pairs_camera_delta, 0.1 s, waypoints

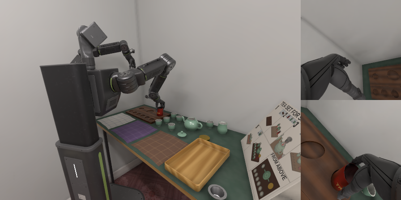R 83 85 1226, 6 96 27, 65 -24 72, 76, tips 13 -5 105, 20 84 105, 5 84 105, -8 34 55, -18 33 49. L -158 -285 1224, 6 96 27, -30 27 -91, 81, tips 13 10 103, 18 -89 104, 3 -90 105, -11 -90 102, -24 -88 86. Base. Camera 483, -6 -96 -27

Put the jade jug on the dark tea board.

R: position x=-4 y=-39 z=-13 grip=-1 thumb thumb_x=+0 thumb_y=+0 thumb_z=+0 index index_x=+0 index_y=+0 index_z=+0 middle middle_x=+0 middle_y=+0 middle_z=+0 ring ring_x=+0 ring_y=+0 ring_z=-1 little little_x=+0 little_y=+0 little_z=+0 | L: position x=+0 y=+0 z=+0 | base forward=+1 left=+0 turn_left=+0.0
